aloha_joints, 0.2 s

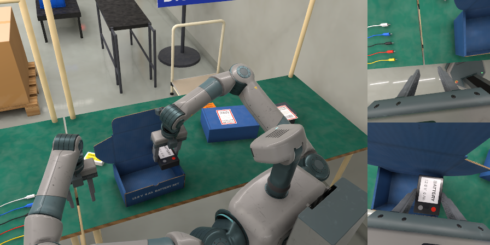R joints 115 6 -93 105 -80 90 -68, 516 70 131, 24 -7 -97, -25 -97 1, 78. L joints 131 68 -113 109 109 -100 26, 498 438 151, 0 0 -100, -24 -97 0, 60. Torso joints 513. Base. Camera -229 625 1077, 58 -50 -64, -63 -78 4
[2.295, 1.185, -1.975, 1.908, 1.905, -1.739, 0.453, 0.47, 1.999, 0.104, -1.617, 1.833, -1.397, 1.567, -1.182, 0.61, 0.513, 0.000, 0.000, 0.000]

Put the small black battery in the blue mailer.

[2.296, 1.185, -1.974, 1.909, 1.906, -1.739, 0.455, 0.47, 1.989, 0.073, -1.626, 1.793, -1.416, 1.555, -1.192, 0.54, 0.513, 0.000, 0.000, 0.000]
